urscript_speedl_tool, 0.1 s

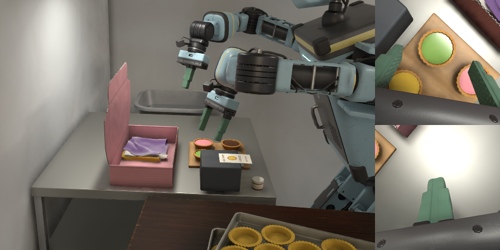R 6 406 1519, -26 91 -33, -80 -1 60, 0. L 85 478 1233, -33 93 -18, -47 0 88, 88. Base. Camera 580, 1 35 94, 100 -3 0

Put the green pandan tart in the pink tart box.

speedl(in_tool([0.000, 0.000, 0.000, 0.00, 0.00, 0.00]), a=5) # right
rq_move(255) # right
speedl(in_tool([-0.005, -0.001, 0.047, 0.00, 0.00, 0.00]), a=5) # left
rq_move(51) # left
set_base([0.000, 0.000, 0.00])
